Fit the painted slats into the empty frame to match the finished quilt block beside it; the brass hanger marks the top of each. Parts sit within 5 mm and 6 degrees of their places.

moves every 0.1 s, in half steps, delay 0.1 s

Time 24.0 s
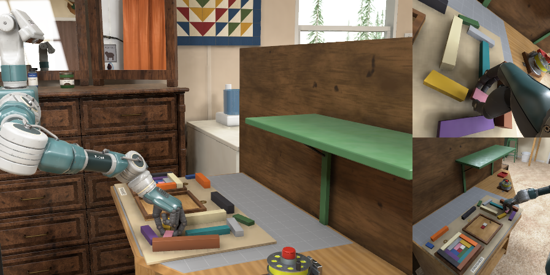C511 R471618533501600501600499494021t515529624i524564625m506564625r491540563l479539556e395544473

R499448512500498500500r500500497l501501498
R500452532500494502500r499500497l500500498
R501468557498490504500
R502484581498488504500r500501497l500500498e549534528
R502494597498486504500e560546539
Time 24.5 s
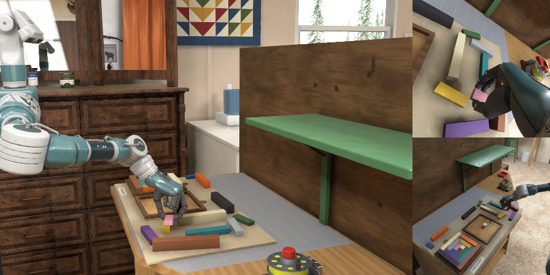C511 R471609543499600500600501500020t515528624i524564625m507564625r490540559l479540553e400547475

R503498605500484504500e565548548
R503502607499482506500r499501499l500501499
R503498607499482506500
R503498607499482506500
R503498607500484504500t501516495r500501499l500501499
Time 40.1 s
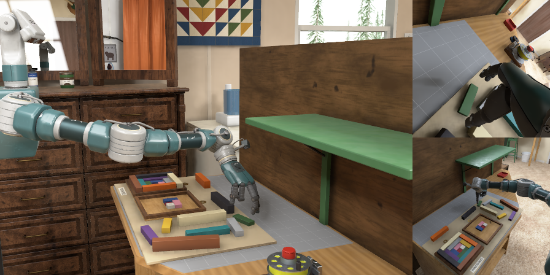C511 R526610561500600500559500419090t515494625i524599626m506599625r490541566l478539559e442554533

R498512502
R498524502
R498534504502498500500
R498534504
R498532502
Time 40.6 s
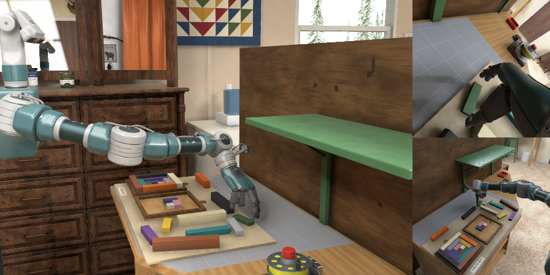C511 R526615561500600501560501420090t515494625i524599626m506599625r490541566l478539559e441556534

R496524502t500502500i500498500m500498500
R496516500t500507500i500493500m500492500
Rt500505500i500497500m500499500
R498500500t500505501i500499500m500498500l501500499
Rt500500499i500500499m500498500l501500500
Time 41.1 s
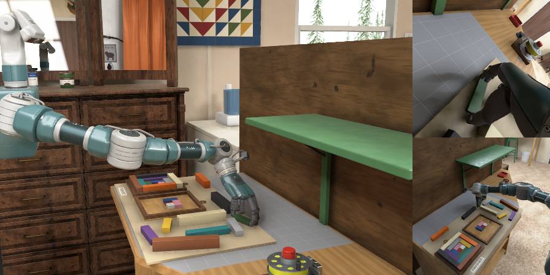C511 R526620561500600501560501420080t515500625i524594626m506595626r490541566l478539559e441558535

Rt500503500i500497500m500495500
Rt500501499i500496500m500495500
Rt500504500i500495500m500496500
Rt500506500i500497500
Rt500513501i500495501m500495500r500500497l500500498
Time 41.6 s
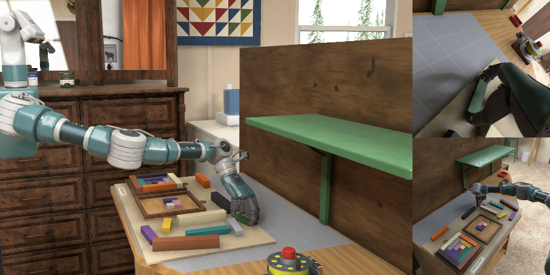C511 R526620561500600501560501420075t515501624i524591625m506591626r490541566l479539559e441558535

R496488502t501519500i500493500m500493499
R496474502t501517500l501500497
R494458501t501517500i499491500m500491499r500500497l501500497
R487448505498502500500
R468454516500504500500r500500497l500500498e502480484
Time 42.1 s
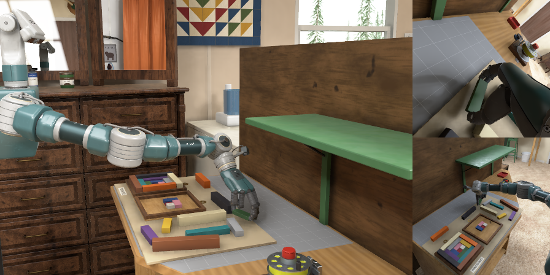C511 R526613561500600501559500420073t515504625i524591625m507591625r490541561l479539555e441556533

R448468528500506500500r500500497l500500498
R425484535500510500500
R410494544500512500500r499501497l500501498
R404500547500514500500
R403500549500512502500
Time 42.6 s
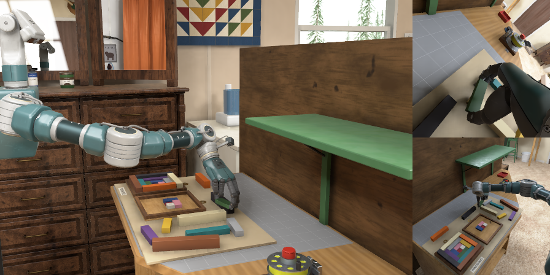C511 R510609569501600501554500416073t515504625i523591625m507591625r490541558l479540553e440555528

R401502549500512502500r500501499l500501499e498512502
R401500549500512502500e501502506
R401500549500514502500e507486513
R403500551500514502500r500501499l500501499e512472520
R403500551500514502500e513468524
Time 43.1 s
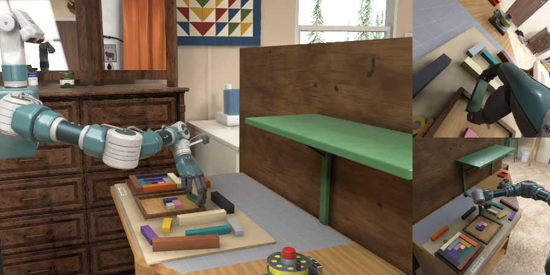C511 R486609581501600501544500410073t515504625i523591625m507591625r490542557l478541552e440556528

R401500549500512502500e514466532
R404502547500512502500e514466538
R410508544500512502500e512472538
R429514536500510502500e509480539
R449518526500508502500e507484529
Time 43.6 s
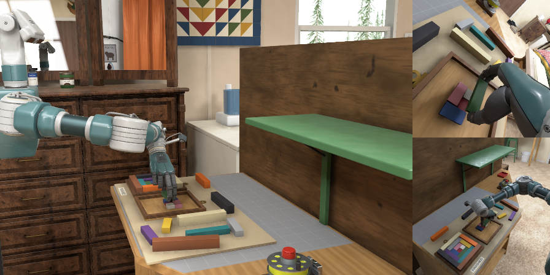C511 R463610592501600500534500406073t515504625i523591625m507591625r490543556l478542551e443548536

R472514515e504488519
R487510507e503488510
hold
hold
hold
